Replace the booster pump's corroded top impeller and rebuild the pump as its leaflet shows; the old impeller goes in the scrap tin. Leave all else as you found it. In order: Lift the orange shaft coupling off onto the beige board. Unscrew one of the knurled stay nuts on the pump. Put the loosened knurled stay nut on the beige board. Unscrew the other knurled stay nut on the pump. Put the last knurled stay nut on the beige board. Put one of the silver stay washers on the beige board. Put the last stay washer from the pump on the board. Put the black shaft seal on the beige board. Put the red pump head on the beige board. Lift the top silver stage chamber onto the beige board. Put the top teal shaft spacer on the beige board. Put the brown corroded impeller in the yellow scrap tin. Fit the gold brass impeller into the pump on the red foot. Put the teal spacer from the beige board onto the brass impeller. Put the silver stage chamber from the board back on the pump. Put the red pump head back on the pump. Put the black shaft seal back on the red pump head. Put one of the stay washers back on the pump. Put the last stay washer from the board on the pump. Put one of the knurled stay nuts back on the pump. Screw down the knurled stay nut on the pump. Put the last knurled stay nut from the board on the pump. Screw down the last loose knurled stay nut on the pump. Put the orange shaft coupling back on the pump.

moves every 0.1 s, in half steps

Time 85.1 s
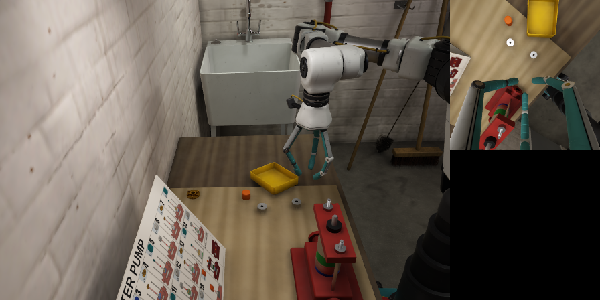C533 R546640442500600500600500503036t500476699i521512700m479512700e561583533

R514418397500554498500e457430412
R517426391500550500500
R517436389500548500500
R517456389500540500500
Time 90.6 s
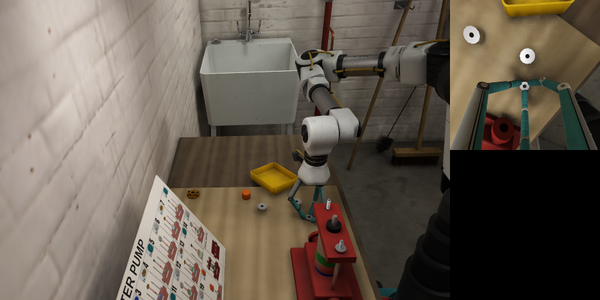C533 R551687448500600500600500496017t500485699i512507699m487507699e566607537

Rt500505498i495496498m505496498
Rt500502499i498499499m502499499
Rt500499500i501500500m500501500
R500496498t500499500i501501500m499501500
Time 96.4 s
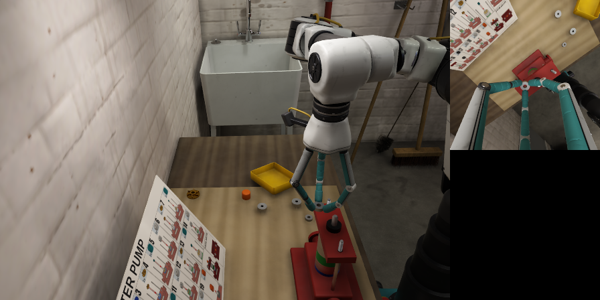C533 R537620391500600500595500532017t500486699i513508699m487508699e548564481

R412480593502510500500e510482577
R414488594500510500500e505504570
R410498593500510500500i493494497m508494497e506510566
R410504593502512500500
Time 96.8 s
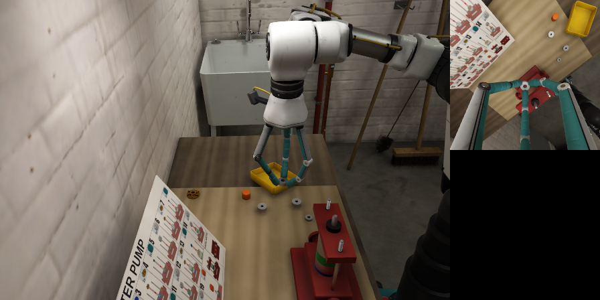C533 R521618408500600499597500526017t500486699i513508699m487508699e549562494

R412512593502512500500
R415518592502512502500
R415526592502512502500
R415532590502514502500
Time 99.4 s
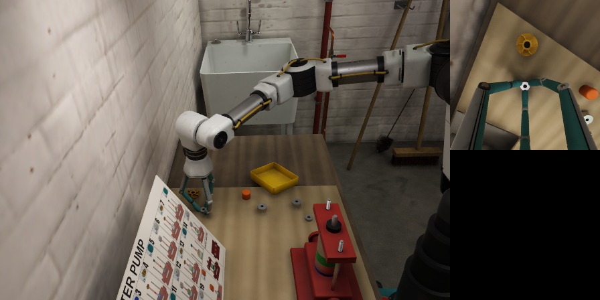C533 R471687461500600500600500497017t500486699i513507699m487508699e550603507

Rt500500501i500500501m500500501
Rt500499500i501500500m499500500
R502496498t500498500i501501500m498501500
R502488498t500498499i502501499m498501499e500490500
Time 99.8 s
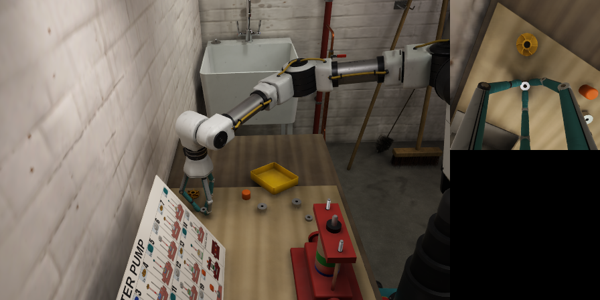C533 R471687460500600500600500497020t500485700i514508700m486509700e550603507

R502472498t500497500m497501500
R502442498t500491500i507504500m493504500
R505414497t500489500i509505500m491505500
R507390493m494504500
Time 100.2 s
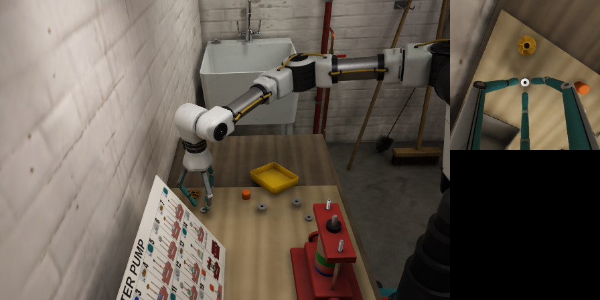C533 R471679460500600500600500497037t500475700i521512699m478513700e550598509

R512374490e500438510
R521368483e502434511
R530366474e501434506
R542372466e505440507
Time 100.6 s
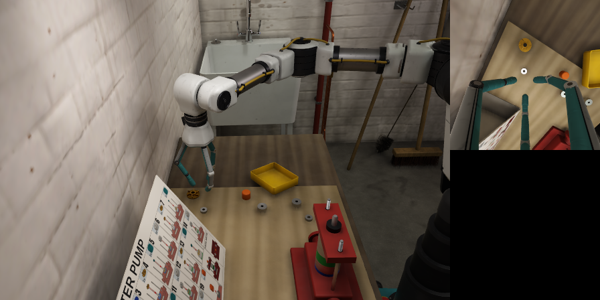C533 R474657458500600500600500497043t500472700i524514699m476514700e550587511

R551378457e505444505
R561388449e506448503
R570396442e504452499
R577406433e503458494
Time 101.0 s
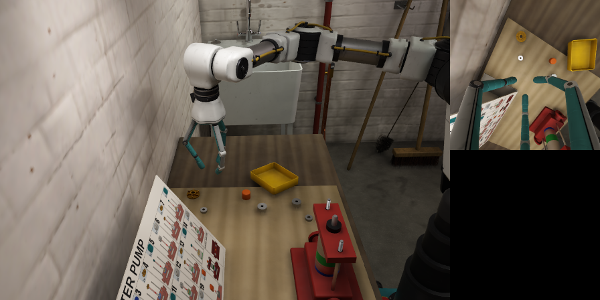C533 R484637450500600500600500497043t500472700i524514699m476514700e551577512

R585416426e504456490
R591428421
R596436420
R598450416e501466480
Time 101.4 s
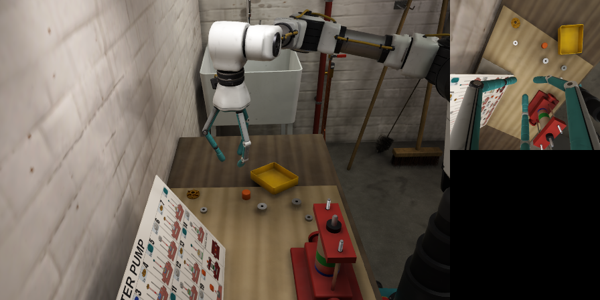C533 R499623437500600500600500497043t500472700i524514699m476514700e551569510

R599460414e506446477
R601468413e505446470
R605474411e502456464
R607484410e497472457
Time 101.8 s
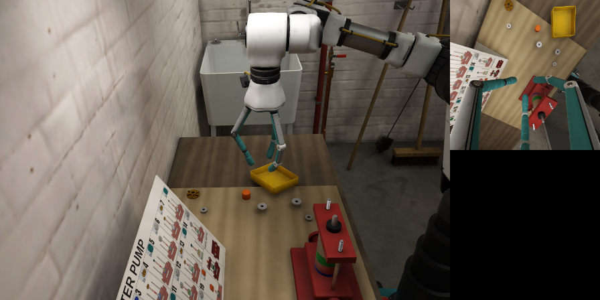C533 R517617422500600500600500497043t500472700i524514699m476514700e552560505

R605496411
R605504411
R605514411
R603528413e492496438
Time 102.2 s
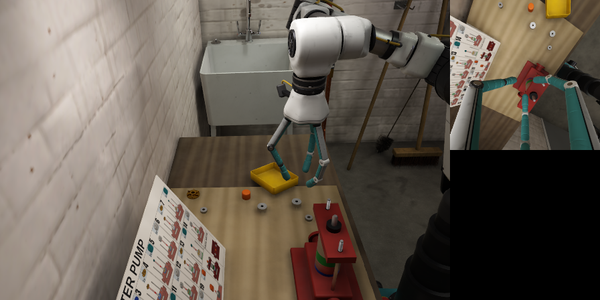C533 R535618406500600500600500497043t500472700i524514699m476514700e551557496

R594542420
R573558437
R549570459
R525578480
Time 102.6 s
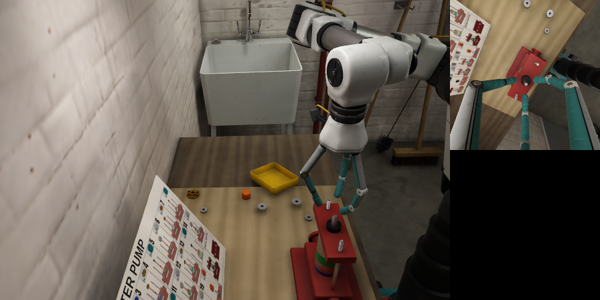C533 R549627395500600500600500497043t500472700i524514699m476514700e549559486

R511580492
R505566497e492532501
R502546498
R502522498
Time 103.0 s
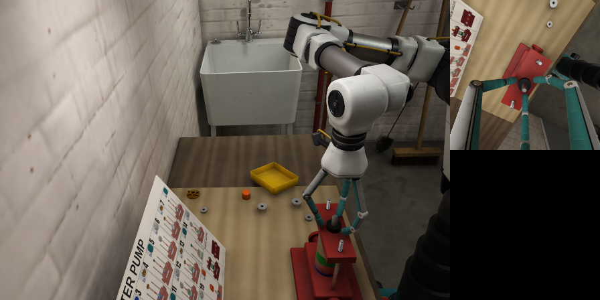C533 R550639394500600500600500497043t500472700i524514699m476514700e548565485

R502508498
hold
hold
Rt500503500i498499500m502498500
Rt500505500i496498500m504497500
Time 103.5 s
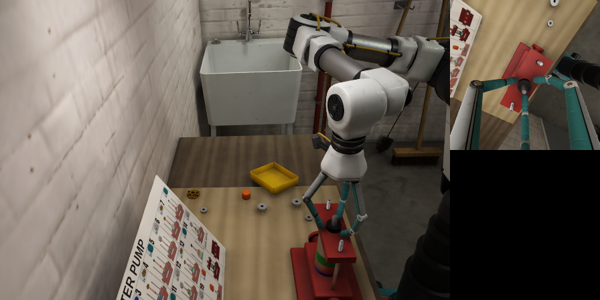C533 R550641394500600500600500497041t500474699i523514699m477514700e547566486

Rt500505500m504497500
Rt500505500i496498500m504497500
Rt500505500i496498500m504497500
Rt500505500i496498500m504498500
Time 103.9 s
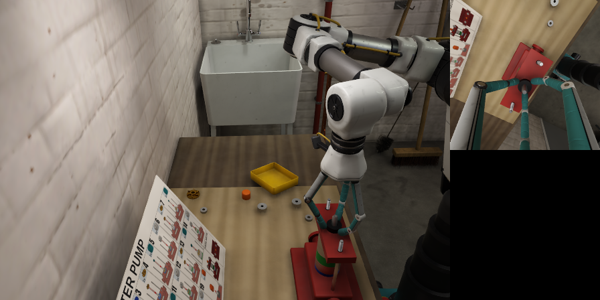C533 R550641394500600500600500497029t500479700i518511699m482510700e547566486

Rt500499500i496498500m501500500
Ri496498501
Rt500505499i498499500m504498499
Rt500510498i493496497m510494497
Rt500509498m509495497
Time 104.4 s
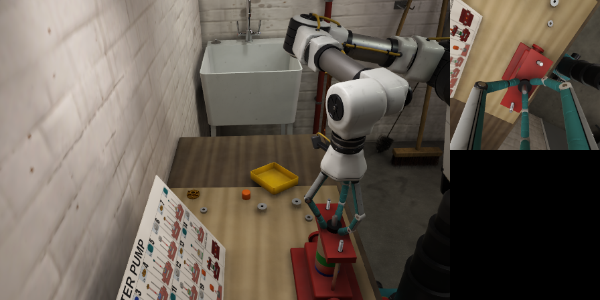C533 R550641394500600500600500497026t500480700i516509699m483510700e547566486

R503494496t500507498
R503488496
R502474498i493497498
R502462498
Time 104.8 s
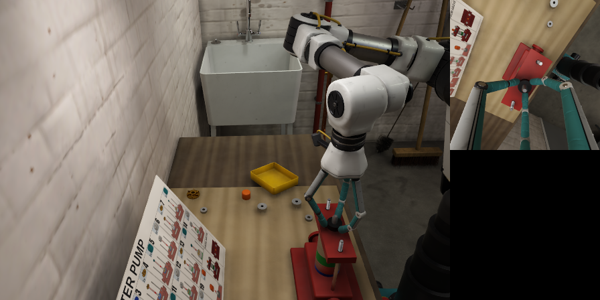C533 R550638394500600500600500497026t500480700i516509699m483510700e548565486

R502452498
R502446498
R498438502
R490436511
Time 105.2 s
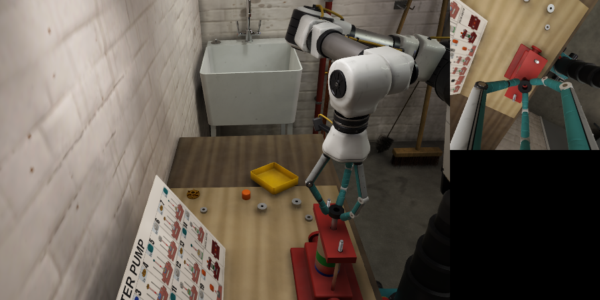C533 R550629394500600500600500497026t500480700i516510699m483511700e549561486

R471450530
R451472551e506494550
R434504571
R427534580i493498498
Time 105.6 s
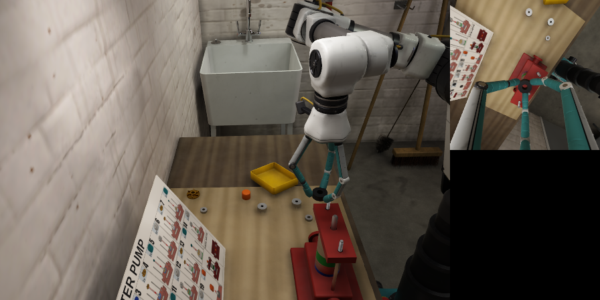C533 R541625404501600500600499497026t500480700i516510699m483511700e550559493

R427560580
R429574576
R434586569e503556559
R441594564i493497498m510494497e504554551
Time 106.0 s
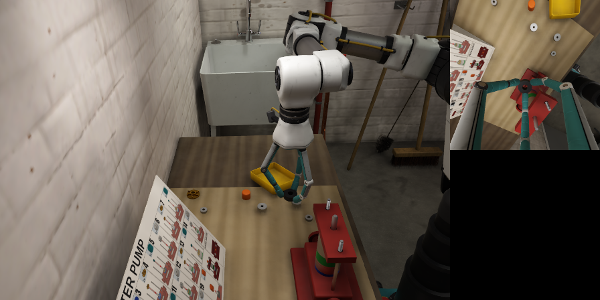C533 R528639417501600500600499497026t500481699i516510699m483511700e550569505

R449602555
R454610549i492497498
R461616540
R471620532t500507498
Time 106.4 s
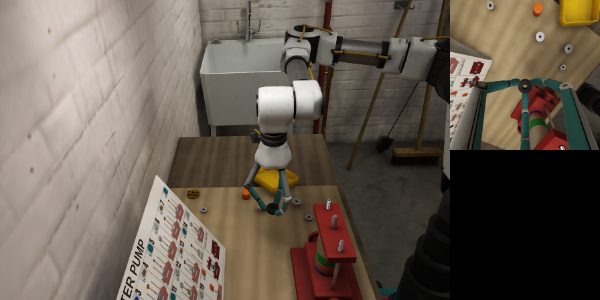C533 R519659426501600500600499497026t500481699i516510699m483511700e551580512

R480624521m511494496e502566512
R488624512i491496497e503564509
R495610505m511493496e500558498
R498590502i490496497e501550496
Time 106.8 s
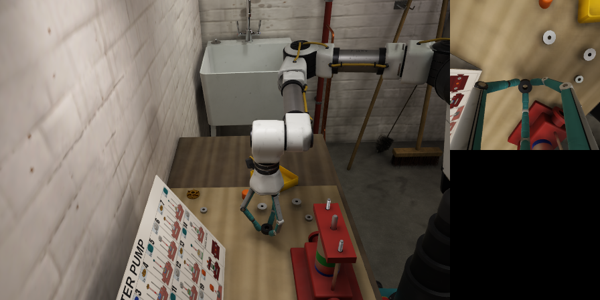C533 R517680429501600500600499497026t500481699i516510699m483511699e551591513

R502564498t500507498
R502542498
R502520498t500508498
Ri489496497
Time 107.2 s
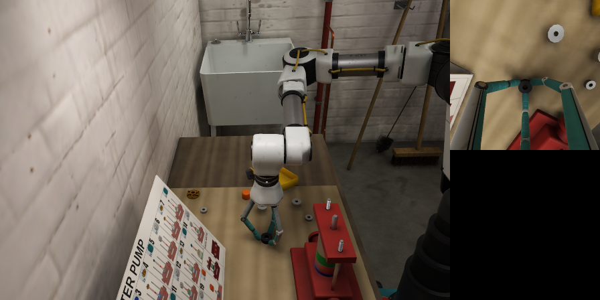C533 R517687429501600500600499497026t500481699i516510699m483511699e551596512

Rm512493496
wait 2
Rt500504499i495498498m506497498
Rt500499500i500500501m500500501
Ri501501500m499500500
R500498498t500498500i501501500m498501500
R500492498t500498500i502501500
R500478498t500497500i502501500m498501500
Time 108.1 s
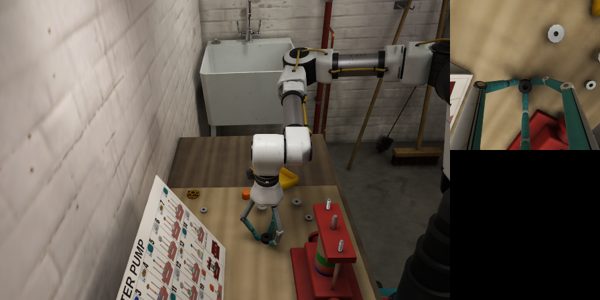C533 R517687429500600500600500497031t500479699i518512700m481512700e551596512

R502452498t500492500i508504500m493504500
R503428496t500487500i512506500m488506500
R505402495t500484500i515508500m486507500
R507384493t500484500i515508500m485508500e501436506
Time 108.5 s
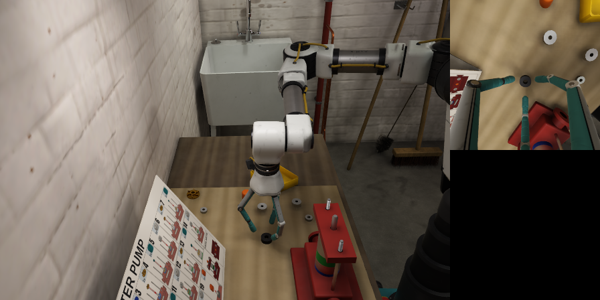C533 R517676429500600500600500497058t500464699i530518700m469518700e551591513

R512372490t500484500i515508500m485508500
R517370484t500487500i512507500m488506500
R524372475i507504500
R529376468
